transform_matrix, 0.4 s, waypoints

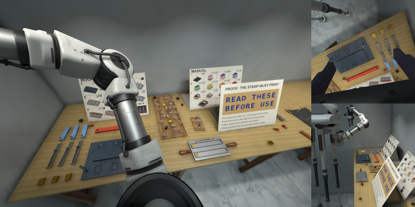R 297 373 1222, 0 0 -100, 0 100 0, 110. Base. Camera 253 7 1419, 72 6 -69, 8 -100 0
matrix: -1.000 0.000 -0.001 0.297 0.000 1.000 0.000 0.373 0.001 0.000 -1.000 1.222; gripper: 0.110
base: 0.000 0.000 0.000

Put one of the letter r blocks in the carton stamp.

matrix: -1.000 0.000 0.000 0.296 0.000 1.000 0.000 0.373 0.000 0.000 -1.000 1.222
base: 0.010 0.028 -0.018
